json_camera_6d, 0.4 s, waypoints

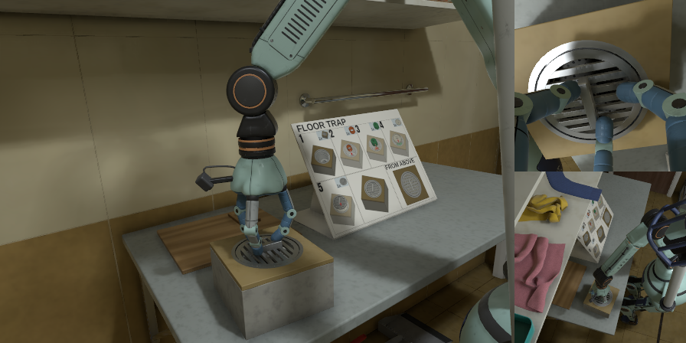R 9 117 584, 6 97 25, 29 -26 92, 37, tips 0 -29 147, 22 13 146, -18 16 146. Base. Camera 369, -6 -97 -25
{"arm": {"position": [0.009, 0.117, 0.584], "rotation": [-0.956, -0.016, 0.292, 0.287, -0.258, 0.923], "gripper": 0.037, "thumb": [0.000, -0.029, 0.147], "index": [0.022, 0.013, 0.146], "middle": [-0.018, 0.016, 0.146]}, "base": [0.000, 0.000, 0.000]}

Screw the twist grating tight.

{"arm": {"position": [0.008, 0.117, 0.585], "rotation": [-0.944, -0.027, 0.330, 0.326, -0.257, 0.910], "gripper": 0.035, "thumb": [0.000, -0.020, 0.145], "index": [0.023, 0.013, 0.146], "middle": [-0.028, 0.009, 0.147]}, "base": [0.000, 0.000, 0.000]}
